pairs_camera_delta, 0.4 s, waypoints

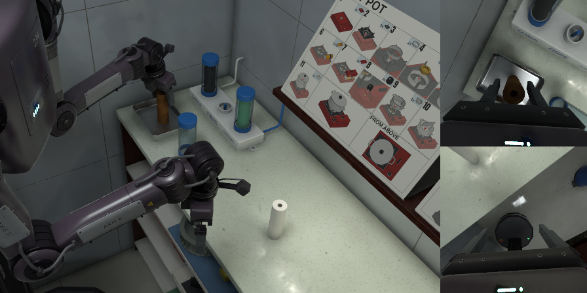R -44 184 1141, -5 74 67, 1 67 -74, 110. L -184 -159 1620, 11 57 81, 81 42 -40, 58. Base. Camera 1082, 5 -74 -67

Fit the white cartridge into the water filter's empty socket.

R: position x=+0 y=+0 z=+0 rotation rx=+0.1 ry=+0.0 rz=+0.0 | L: position x=+7 y=-33 z=-38 rotation rx=+1.3 ry=+0.1 rz=+0.0 grip=+10
